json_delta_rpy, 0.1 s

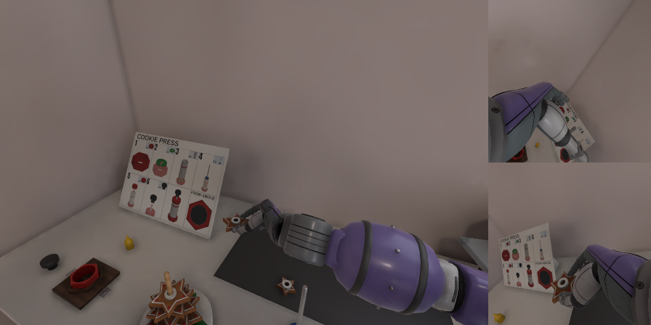R 608 -98 166, 45 67 -59, 83 -55 0, 22, tips 16 21 124, 15 71 125, 7 45 63, -10 43 56. L 483 240 594, 52 -76 -40, -83 -56 0, 96, tips 15 12 123, 21 -106 124, 4 -106 125, -13 -107 122. Base. Camera 168 -18 548, 88 -18 -44, -20 -98 0

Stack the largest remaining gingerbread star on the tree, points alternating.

{"right": {"position": {"x": -13.4, "y": 16.6, "z": 8.0}, "rotation": {"roll": -0.2, "pitch": 0.3, "yaw": 1.6}, "grip": 0.07, "thumb": {"thumb_x": 0.0, "thumb_y": -1.2, "thumb_z": 0.9}, "index": {"index_x": -0.5, "index_y": 1.6, "index_z": 0.5}}}
